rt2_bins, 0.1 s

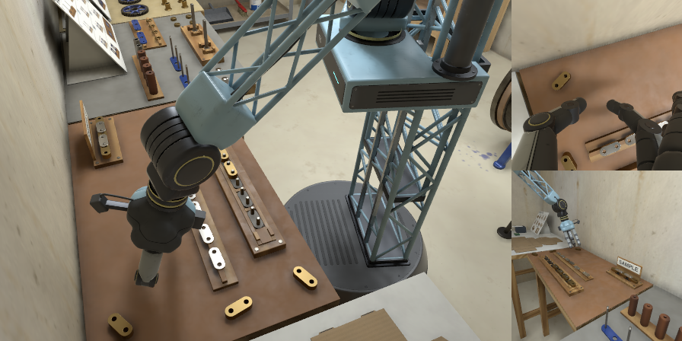R 569 522 84, 33 -8 -94, -5 -100 6, 35, tips 0 -30 176, 30 124 157, 0 28 178, -30 125 157. Camera 404 949 672, -4 -74 -67, -100 6 -1

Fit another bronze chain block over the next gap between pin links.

0 134 140 128 127 126 111 197 128 128 128 128 128 128 128 128 128 128 128 128
